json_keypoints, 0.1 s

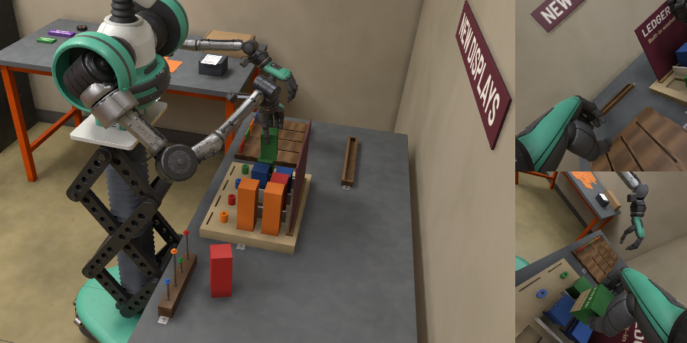R 406 101 1013, 16 -3 -99, -18 98 -6, 47, tips 16 15 124, 21 77 125, 4 77 125, -13 76 121, -27 74 109. L 398 438 981, 24 -5 -97, -95 20 -24, 28, tips 15 -25 124, 21 -68 125, 4 -68 125, -12 -69 122, -28 -71 110. Base. Camera 637 -1258 1804, -15 81 -56, 97 22 5
{"right": {"points": [387.6, 104.9, 1131.7, 412.4, 68.2, 1015.2, 400.3, 134.0, 1011.2], "thumb": [15.6, 15.0, 124.5], "index": [21.1, 77.4, 125.4], "middle": [4.1, 76.8, 125.0], "ring": [-12.8, 75.9, 121.3], "little": [-27.5, 73.6, 109.4]}, "left": {"points": [369.1, 444.1, 1097.4, 374.9, 443.0, 975.2, 420.6, 433.1, 986.9], "thumb": [15.0, -25.0, 124.1], "index": [20.9, -68.2, 125.4], "middle": [4.2, -68.0, 125.4], "ring": [-12.3, -68.6, 122.0], "little": [-27.8, -70.7, 109.6]}, "base": [0.0, 0.0, 0.000]}

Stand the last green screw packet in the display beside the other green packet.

{"right": {"points": [413.1, 149.3, 1113.8, 437.3, 116.7, 997.9, 432.5, 168.4, 994.1], "thumb": [17.1, 36.6, 120.4], "index": [20.8, 64.1, 123.4], "middle": [4.1, 70.8, 123.8], "ring": [-12.9, 74.1, 121.0], "little": [-27.4, 73.5, 109.4]}, "left": {"points": [368.9, 444.0, 1097.4, 374.8, 442.8, 975.2, 420.4, 432.9, 986.9], "thumb": [15.5, -25.0, 124.2], "index": [20.9, -68.1, 125.4], "middle": [4.2, -68.1, 125.7], "ring": [-12.3, -68.7, 122.0], "little": [-27.8, -70.9, 109.6]}, "base": [0.0, 0.2, 0.000]}
